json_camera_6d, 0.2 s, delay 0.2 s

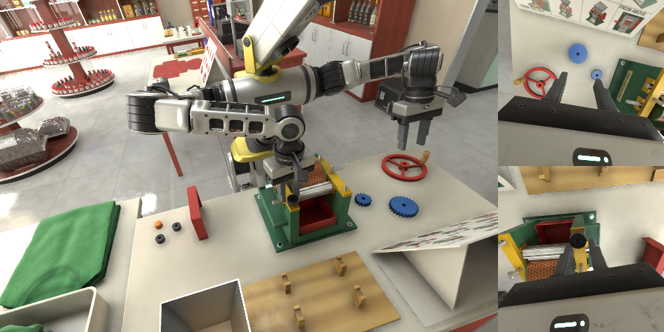R 104 73 628, 11 77 63, -92 32 -24, 30. L 453 -64 678, 16 87 46, -96 24 -13, 50. Base. Camera 661, -11 -77 -63
{"right": {"position": [0.104, 0.073, 0.628], "rotation": [0.385, 0.547, -0.744, -0.916, 0.325, -0.236], "gripper": 0.030}, "left": {"position": [0.453, -0.064, 0.678], "rotation": [0.221, 0.424, -0.878, -0.963, 0.240, -0.127], "gripper": 0.050}, "base": [0.000, 0.000, 0.000]}

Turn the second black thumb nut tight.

{"right": {"position": [0.118, 0.088, 0.608], "rotation": [0.383, 0.549, -0.743, -0.917, 0.322, -0.235], "gripper": 0.029}, "left": {"position": [0.453, -0.064, 0.678], "rotation": [0.222, 0.424, -0.878, -0.963, 0.240, -0.127], "gripper": 0.050}, "base": [0.000, 0.000, 0.000]}
